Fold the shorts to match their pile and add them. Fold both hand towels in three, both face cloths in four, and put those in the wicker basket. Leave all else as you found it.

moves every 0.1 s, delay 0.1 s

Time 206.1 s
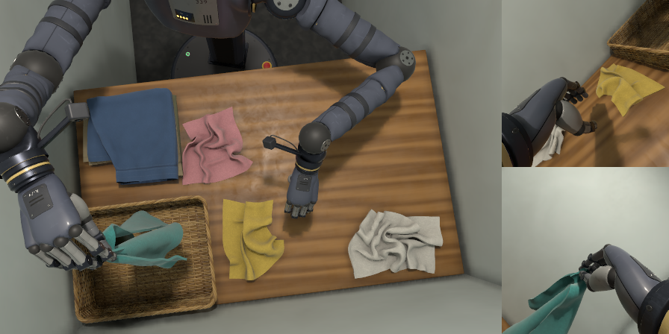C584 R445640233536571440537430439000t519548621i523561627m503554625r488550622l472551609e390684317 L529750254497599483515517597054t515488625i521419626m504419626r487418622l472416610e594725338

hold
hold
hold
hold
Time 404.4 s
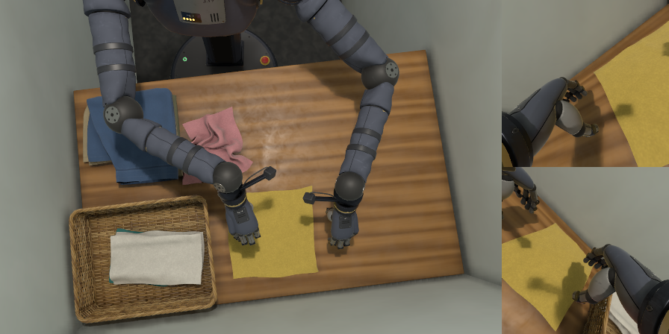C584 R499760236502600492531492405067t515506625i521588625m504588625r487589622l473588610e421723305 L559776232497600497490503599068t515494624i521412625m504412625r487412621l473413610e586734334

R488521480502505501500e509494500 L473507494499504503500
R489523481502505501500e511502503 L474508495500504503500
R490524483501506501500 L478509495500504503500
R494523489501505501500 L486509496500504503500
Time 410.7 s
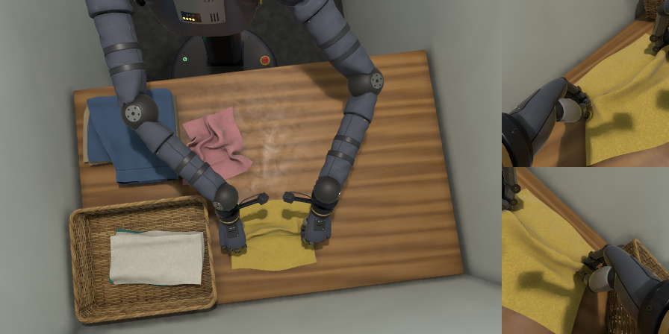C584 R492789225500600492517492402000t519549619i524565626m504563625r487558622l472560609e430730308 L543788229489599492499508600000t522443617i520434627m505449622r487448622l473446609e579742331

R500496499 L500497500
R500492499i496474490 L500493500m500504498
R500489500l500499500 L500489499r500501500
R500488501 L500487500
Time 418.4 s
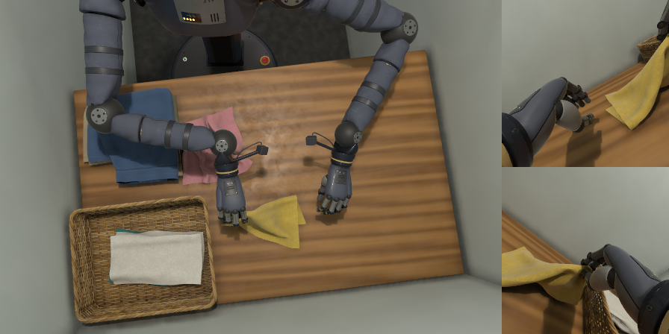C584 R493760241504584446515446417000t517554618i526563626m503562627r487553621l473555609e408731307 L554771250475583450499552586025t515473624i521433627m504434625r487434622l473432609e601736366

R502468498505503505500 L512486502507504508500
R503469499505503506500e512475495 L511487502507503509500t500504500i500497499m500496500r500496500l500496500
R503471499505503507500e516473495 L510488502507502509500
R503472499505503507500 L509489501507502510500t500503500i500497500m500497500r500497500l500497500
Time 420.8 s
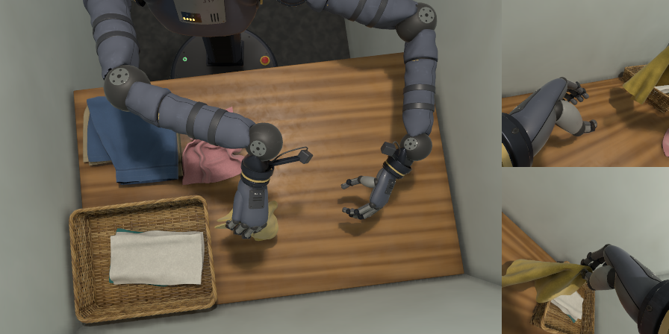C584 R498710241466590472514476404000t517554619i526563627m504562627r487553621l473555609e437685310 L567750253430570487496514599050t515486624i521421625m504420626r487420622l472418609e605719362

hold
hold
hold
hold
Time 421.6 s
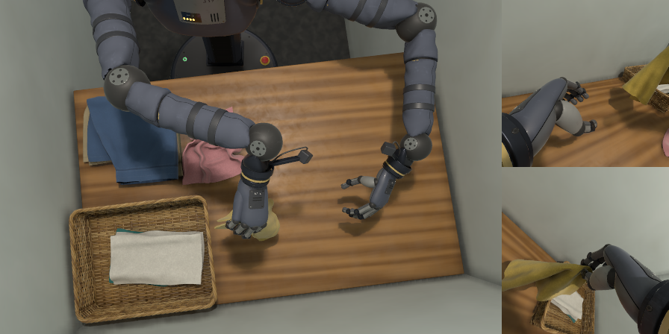C584 R497710241466590472514476404000t517554619i526563627m504562627r487553621l473555609e437685310 L567750253430570487496514599050t515486624i521421625m504420626r487420622l472418609e605719362

hold
hold
hold
hold
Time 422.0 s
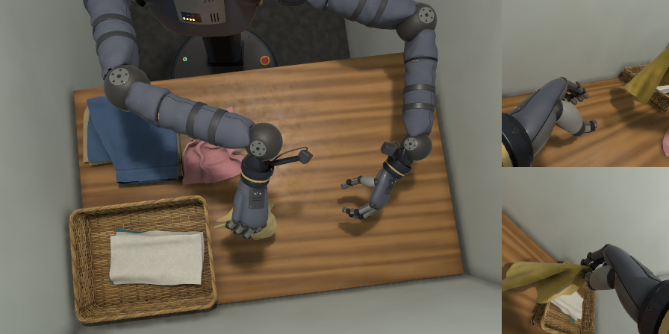C584 R497710241466590472514476404000t517554619i526563627m504562627r487553621l473555609e437685310 L567750253430570487496514599050t515486624i521421625m504420626r487420622l472418609e605719362

hold
hold
hold
hold
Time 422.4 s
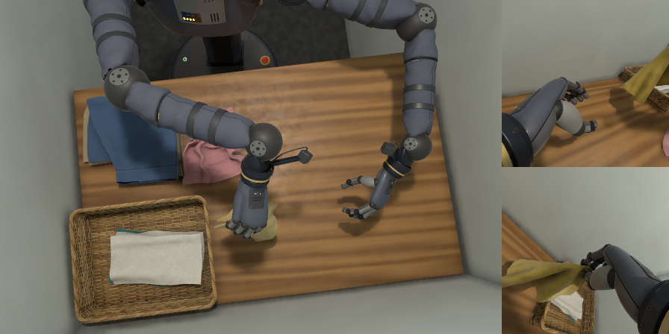C584 R497710241466590472514476404000t517554619i526563627m504562627r487553621l473555609e437685310 L567750253430570487496514599050t515486624i521421625m504420626r487420622l472418609e605719362

hold
hold
hold
hold
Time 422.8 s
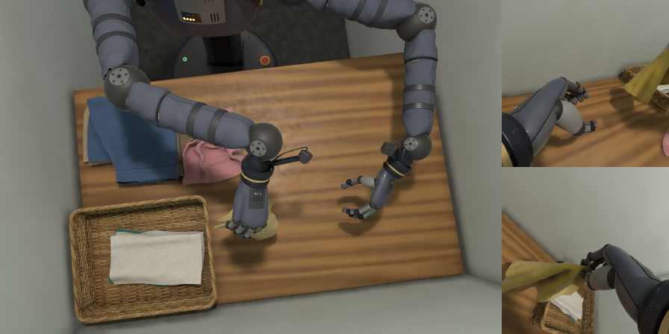C584 R497710241466590472514476404000t517554619i526563627m504562627r487553621l473555609e437685310 L567750253430570487496514599050t515486624i521421625m504420626r487420622l472418609e605719362

hold
hold
hold
hold
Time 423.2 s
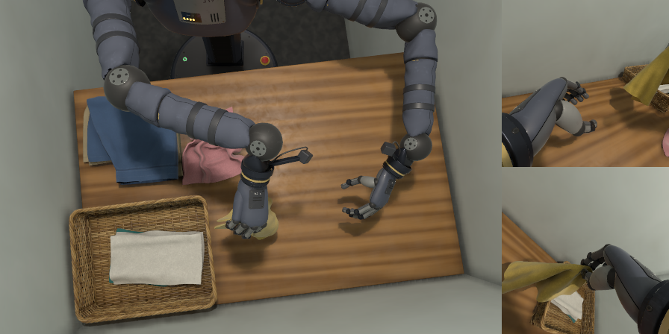C584 R497710241466590472514476404000t517554619i526563627m504562627r487553621l473555609e437685310 L567750253430570487496514599050t515486624i521421625m504420626r487420622l472418609e605719362

hold
hold
hold
hold
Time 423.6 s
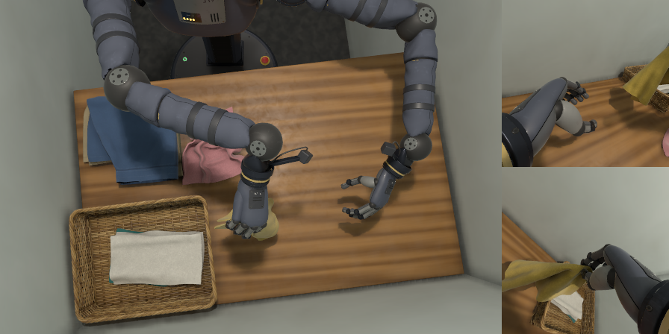C584 R497710241466590472514476404000t517554619i526563627m504562627r487553621l473555609e437685310 L567750253430570487496514599050t515486624i521421625m504420626r487420622l472418609e605719362

hold
hold
hold
hold
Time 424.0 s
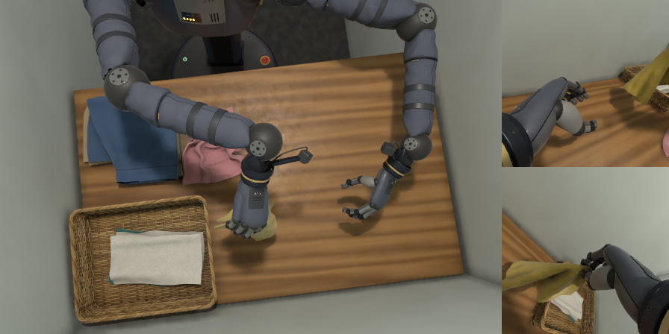C584 R497710241466590472514476404000t517554619i526563627m504562627r487553621l473555609e437685310 L567750253430570487496514599050t515486624i521421625m504420626r487420622l472418609e605719362

hold
hold
hold
hold
hold
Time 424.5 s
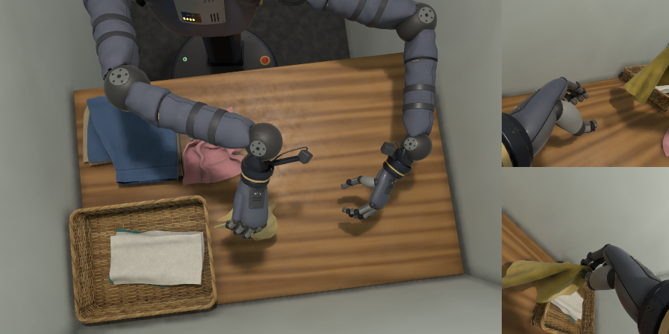C584 R497710241466590472514476404000t517554619i526563627m504562627r487553621l473555609e437685310 L567750253430570487496514599050t515486624i521421625m504420626r487420622l472418609e605719362

hold
hold
hold
hold
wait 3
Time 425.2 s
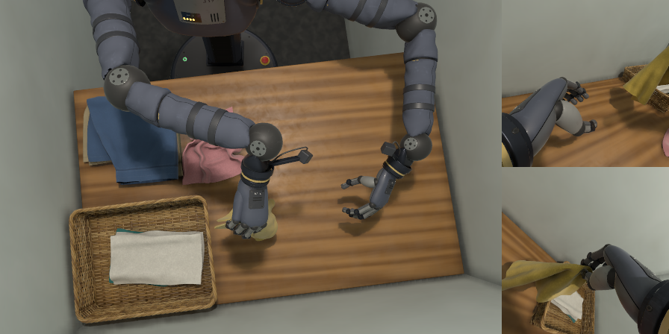C584 R497710241466590472514476404000t517554619i526563627m504562627r487553621l473555609e437685310 L567750253430570487496514599050t515486624i521421625m504420626r487420622l472418609e605719362

hold
hold
hold
hold
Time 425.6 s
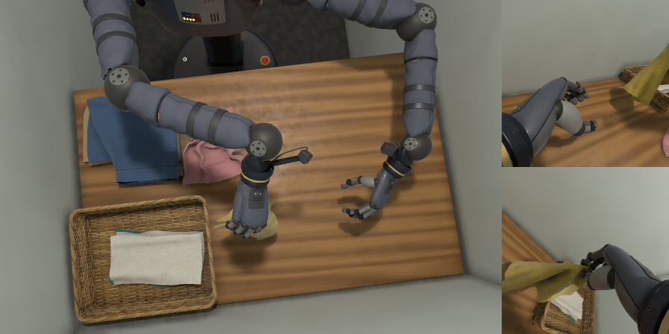C584 R497710241466590472514476404000t517554619i526563627m504562627r487553621l473555609e437685310 L567750253430570487496514599050t515486624i521421625m504420626r487420622l472418609e605719362

R500494500499500500500
R500487500498500500500
R500480501497500499500
R500475502496500499500
R499473501495500499500e499482506
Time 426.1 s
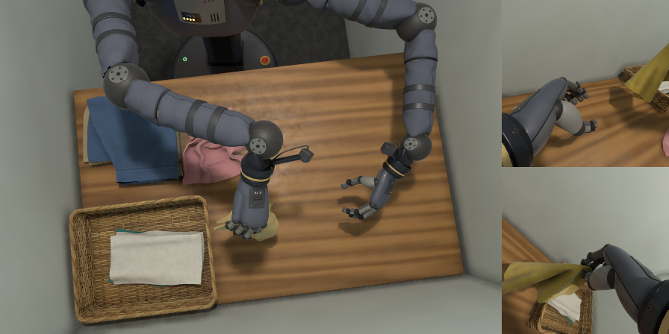C584 R498705241466589470514473405000t517554619i526563627m504562627r487553621l473555609e437683310 L567750253430570487496514599050t515486624i521421625m504420626r487420622l472418609e605719362

R499473501495500500500e500479508
R499472501496500499500e502482507
R500473501496500499500e501486507
R500473501495500499500
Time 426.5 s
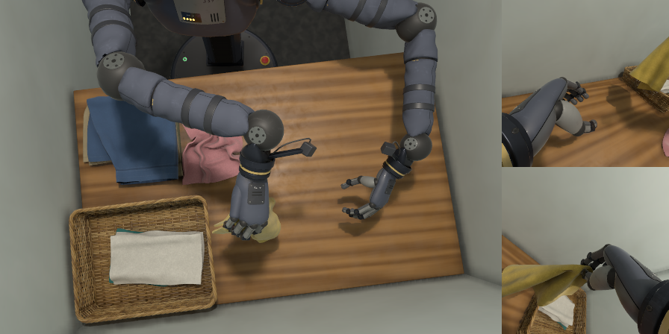C584 R497693241467587464513467407000t517554619i526563627m504562627r487553621l473555609e437676313 L567750253430570487496514599050t515486624i521421625m504420626r487420622l472418609e605719362

R500473501495500500500
R500473501495500500500
R500474501495500499500
R499479501496500499500
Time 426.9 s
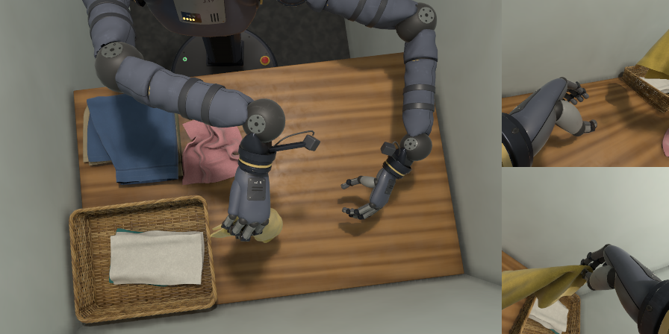C584 R498681241468585458513460409000t517554619i526563627m504562627r487553621l473555609e438671316 L567750253430570487496514599050t515486624i521421625m504420626r487420622l472418609e605719362

R499485500
R499492500499500500500
hold
hold
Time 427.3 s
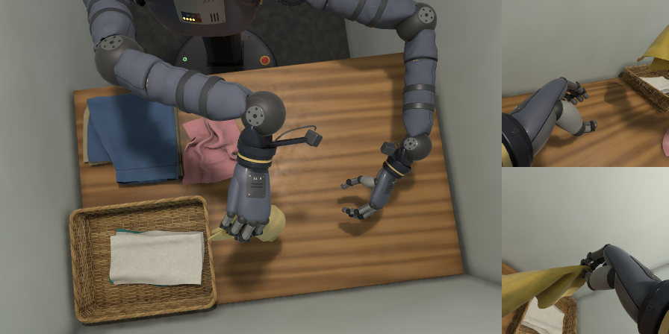C584 R498675241469584455513457411000t517554619i526563627m504562627r487553621l473555609e439668317 L567750253430570487496514599050t515486624i521421625m504420626r487420622l472418609e605719362

hold
hold
hold
R499500500
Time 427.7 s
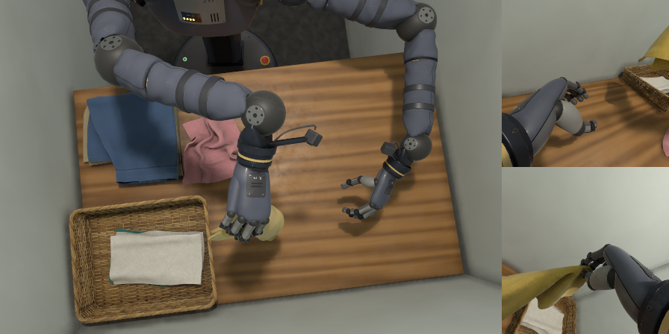C584 R497675241468583455513456411000t517554619i526563627m504562627r487553621l473555609e439668317 L567750253430570487496514599050t515486624i521421625m504420626r487420622l472418609e605719362

hold
hold
hold
hold
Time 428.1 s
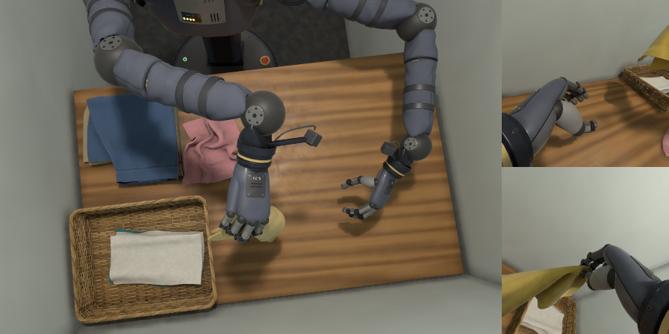C584 R497675241468583455513456411000t517554619i526563627m504562627r487553621l473555609e439668317 L567750253430570487496514599050t515486624i521421625m504420626r487420622l472418609e605719362

hold
hold
hold
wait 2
L495498496499501503500t500499500m500501500
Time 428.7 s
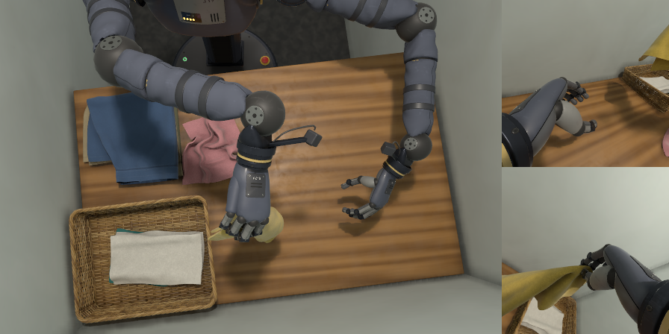C584 R497675241468583455513456411000t517554619i526563627m504562627r487553621l473555609e439668317 L567750253430570487496514599050t515486624i521421625m504420626r487420622l472418609e605719362

L489495492497501507500i499501500r500501500l500501500
L482492488494502510500t500494500i499503500m500502500
L478490485493502512500t500498500i500502500m500502500r500502500l500502500
L476489484492502514500t500492499i500504499m500503499
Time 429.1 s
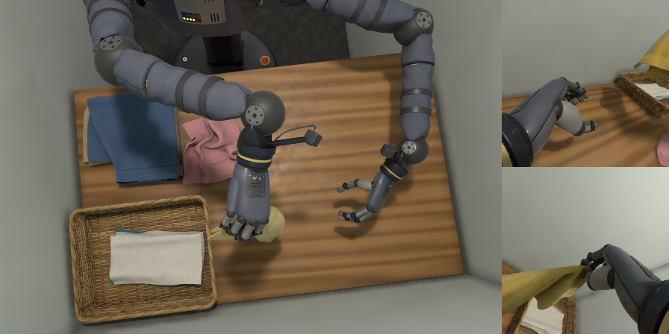C584 R497675241468583455513456411000t517554619i526563627m504562627r487553621l473555609e439668317 L562748250424563486497518598048t515485624i521422625m504421626r487421622l472419609e604722360

L476490485492502514500t500501500i500501500m500501500r500502500l500502500
L477491485492502514500t500501500m500501500e487526486
L478490485492502514500t500502500r500502500l500502500e482534485
L478491486492502514500t500495500i500502500m500502500e479536485
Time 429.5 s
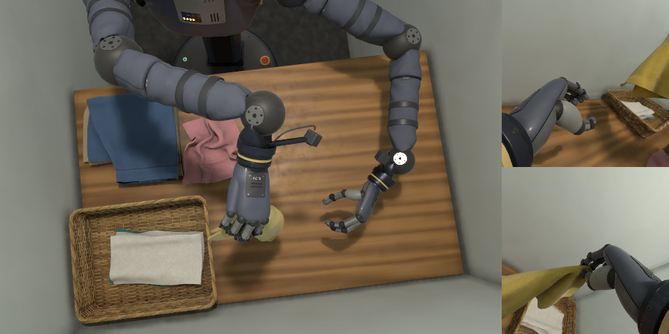C584 R497675241468583455513456411000t517554619i526563627m504562627r487553621l473555609e439668317 L552742243412544482495529596043t515482624i521425625m504423625r487423622l472421609e599731354

L478492487492502514500t500498500i500502500m500502500r500502500l500502500e476535485
L479493488492502514500t500491499i500505499m500503499e473534485
L480494489492502514500t499500500i500501500m500502500r500502500l500502500e470533485
L481494490492502514500t500495500i500503500e467531484
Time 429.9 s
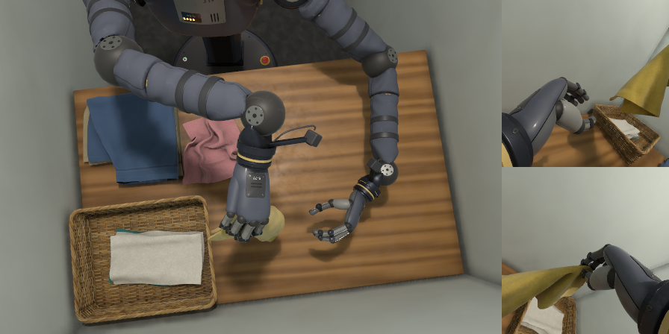C584 R497675241468583455513456411000t517554619i526563627m504562627r487553621l473555609e439668317 L542738237405523481491539592038t515478624i521427625m504425625r487425622l472423609e589746347

L482494490492502514500t500503501i500500501m500502501r500502500l500502500e464529484
L483495490492502514500t500495500i500503500m500501500e462526483
L483497491492502514500t500502500i501500500r500502500l500502500e461522483
L484497492493502513500m500501500e461517484
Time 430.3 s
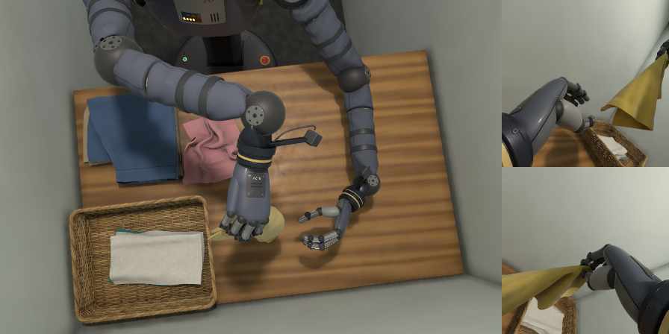C584 R497675241468583455513456411000t517554619i526563627m504562627r487553621l473555609e439668317 L535735233401501483485547587033t515476624i521429626m504428626r487427622l472425609e574758339

L484497493494502511500i500499500e464512485
L483497493496501507500
L483496493
L483496494
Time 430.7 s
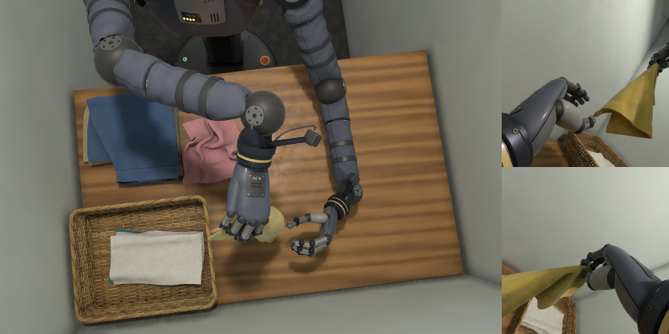C584 R497675241468583455513456411000t517554619i526563627m504562627r487553621l473555609e439668317 L528733230402484486480551583034t515478624i521429625m504428626r487428622l472426609e559763333

L482496495
L481496496
L481496497
L481497498
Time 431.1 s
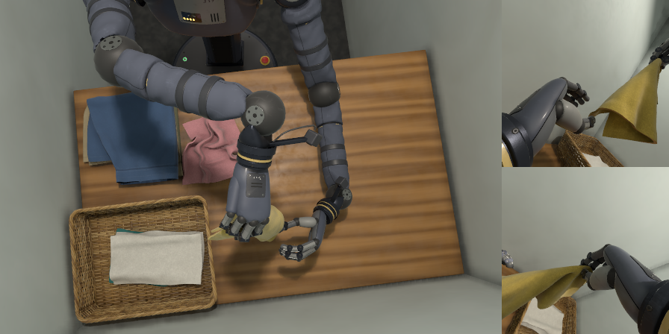C584 R497675241468583455513456411000t517554619i526563627m504562627r487553621l473555609e439668317 L520731227402483486479552583034t515478624i521429625m504428626r487428622l472426609e555764331

L482497500
L486498503
L490499504
L494500503
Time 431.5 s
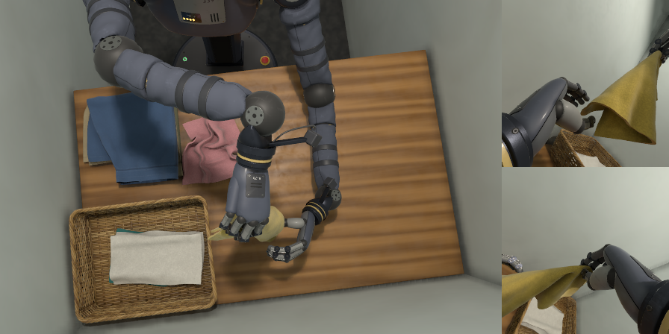C584 R497675241468583455513456411000t517554619i526563627m504562627r487553621l473555609e439668317 L513730227402484486479552583034t515478624i521429625m504428626r487428622l472426609e552765331

hold
hold
hold
hold
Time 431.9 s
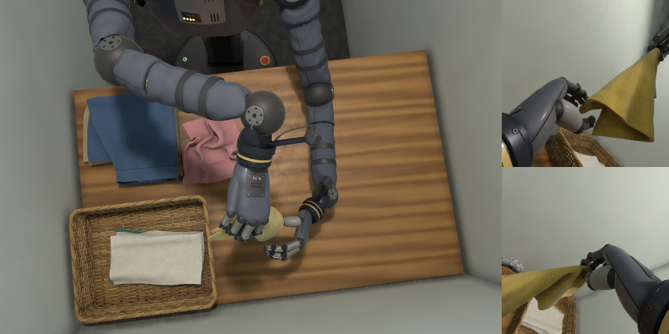C584 R497675241468583455513456411000t517554619i526563627m504562627r487553621l473555609e439668317 L511730228402484486479551583034t515478624i521429625m504428626r487428622l472426609e552766332

hold
hold
hold
hold
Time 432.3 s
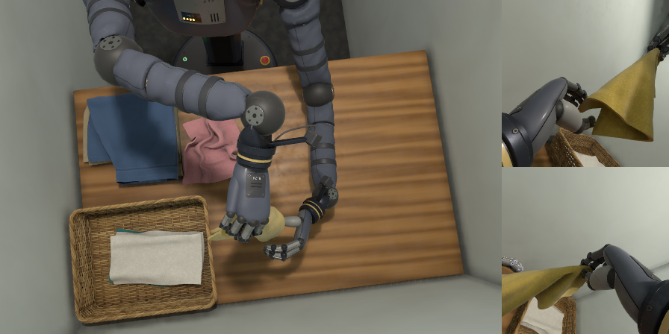C584 R497675241468583455513456411000t517554619i526563627m504562627r487553621l473555609e439668317 L511730228402483486479551583034t515478624i521429625m504428626r487428622l472426609e552766331

hold
hold
hold
hold
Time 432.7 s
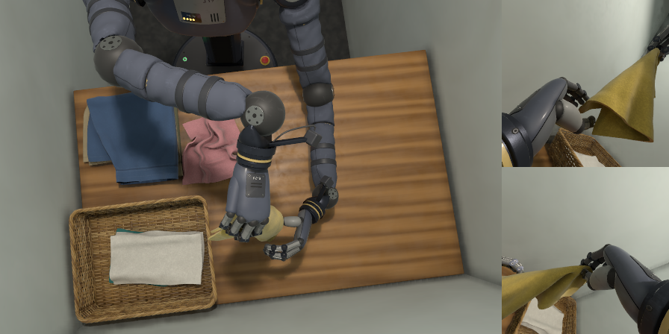C584 R497675241468583455513456411000t517554619i526563627m504562627r487553621l473555609e439668317 L511730228402484486479552583034t515478624i521429625m504428626r487428622l472426609e552766332

Lt500499500i500502500m500503499r500503500l500503500
Lt500496500i500505500m500506499r500505500l500505500
Lm500505500r500505500l500505500
Li500505500m500504500r500505500l500505500
Lt500497500i500505500m500504500r500505500l500505500
Lt500497500i500505500m500505500r500505500l500505500
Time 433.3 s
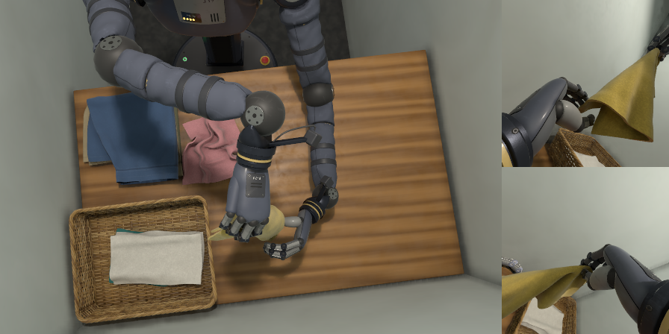C584 R497675241468583455513456411000t517554619i526563627m504562627r487553621l473555609e439668317 L511730228402484486479552583025t515474624i521434625m504434625r487434622l472431609e552766332

Lt500497500i500505500r500505500l500505500
Lt500497500i500505500m500504500r500505500l500505500
Lt500496500i500505500m500505500r500505500l500505500
Li500505500m500505500r500505500l501505500
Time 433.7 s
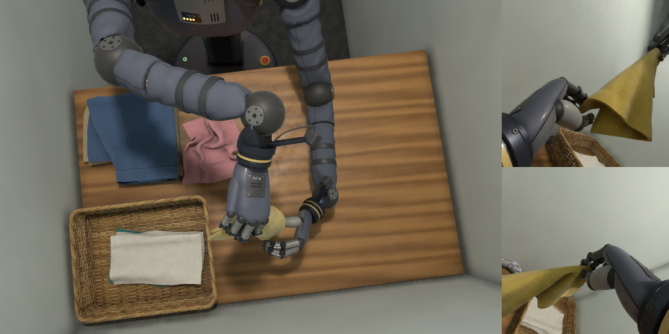C584 R497675241468583455513456411000t517554619i526563627m504562627r487553621l473555609e439668317 L511730228402484486479552583017t515471624i521440625m504439625r487440622l472438609e552766332

Lt500496500i500505500m500505500r500505500l501505500
Lt500496500i500505500m500505500r500505500l500505500
Lt500496500i500506500m500505500r500505500l500505500
Lt500496500i500506499m500505500r500505500l500505500
